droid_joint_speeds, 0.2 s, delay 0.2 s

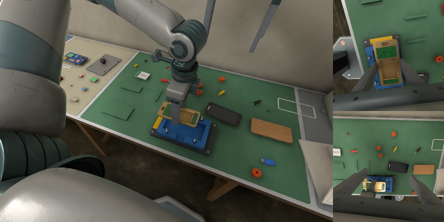R joints 115 1 -91 72 114 -97 72, 596 92 279, 0 0 -100, 0 -100 0, 128. L joints 114 37 -113 135 98 -72 9, 429 157 81, 1 1 -100, 99 11 1, 68. Torso joints 577. Base. Camera 121 38 513, 54 30 -79, 48 -88 0

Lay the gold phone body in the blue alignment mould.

[0.00, 0.01, 0.00, 0.01, 0.00, 0.00, 0.00, 0.00, -0.08, -0.04, -0.07, 0.01, -0.14, 0.06, 0.07, 0.51, 0.000, 0.000, 0.000, 0.00]
